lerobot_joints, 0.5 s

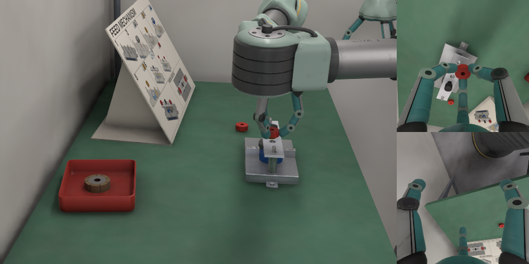R joints 97 33 -88 99 -122 116 118, 501 -145 173, 0 0 -100, 0 100 0, 142, tips 0 -82 147, 71 41 147, -71 41 147. L joints 87 67 -84 125 -127 115 122, 388 326 116, 0 1 -100, -21 98 1, 24, tips 0 20 146, 17 -10 146, -17 -10 146. Torso joints 379. Base. Camera -421 1199 605, 70 -59 -39, -63 -77 3
{"right_j1.pos": 97.4, "right_j2.pos": 32.7, "right_j3.pos": -88.2, "right_j4.pos": 99.3, "right_j5.pos": -121.8, "right_j6.pos": 116.2, "right_j7.pos": 118.2, "right_grip.pos": 100, "right_thumb_x.pos": 0.0, "right_thumb_y.pos": -81.8, "right_thumb_z.pos": 146.7, "right_index_x.pos": 70.7, "right_index_y.pos": 40.8, "right_index_z.pos": 146.7, "right_middle_x.pos": -70.7, "right_middle_y.pos": 40.8, "right_middle_z.pos": 146.7, "left_j1.pos": 87.3, "left_j2.pos": 67.2, "left_j3.pos": -84.1, "left_j4.pos": 124.7, "left_j5.pos": -127.2, "left_j6.pos": 114.6, "left_j7.pos": 121.8, "left_grip.pos": 17, "left_thumb_x.pos": 0.0, "left_thumb_y.pos": 19.8, "left_thumb_z.pos": 146.1, "left_index_x.pos": 17.3, "left_index_y.pos": -10.0, "left_index_z.pos": 145.6, "left_middle_x.pos": -17.2, "left_middle_y.pos": -9.7, "left_middle_z.pos": 146.0, "t1.pos": 378.8, "forward.pos": 0.0, "left.pos": 0.0, "turn_left.pos": 0.0}

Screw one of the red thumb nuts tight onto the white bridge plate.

{"right_j1.pos": 97.4, "right_j2.pos": 32.7, "right_j3.pos": -88.2, "right_j4.pos": 99.4, "right_j5.pos": -121.8, "right_j6.pos": 116.2, "right_j7.pos": 118.2, "right_grip.pos": 100, "right_thumb_x.pos": 0.0, "right_thumb_y.pos": -81.8, "right_thumb_z.pos": 146.7, "right_index_x.pos": 70.7, "right_index_y.pos": 40.8, "right_index_z.pos": 146.8, "right_middle_x.pos": -70.7, "right_middle_y.pos": 40.8, "right_middle_z.pos": 146.8, "left_j1.pos": 82.5, "left_j2.pos": 66.5, "left_j3.pos": -81.1, "left_j4.pos": 125.4, "left_j5.pos": -128.7, "left_j6.pos": 114.2, "left_j7.pos": 141.9, "left_grip.pos": 6, "left_thumb_x.pos": 0.0, "left_thumb_y.pos": 8.5, "left_thumb_z.pos": 141.2, "left_index_x.pos": 3.0, "left_index_y.pos": -1.6, "left_index_z.pos": 138.1, "left_middle_x.pos": -2.2, "left_middle_y.pos": -1.1, "left_middle_z.pos": 138.4, "t1.pos": 378.8, "forward.pos": 0.0, "left.pos": 0.1, "turn_left.pos": 0.0}
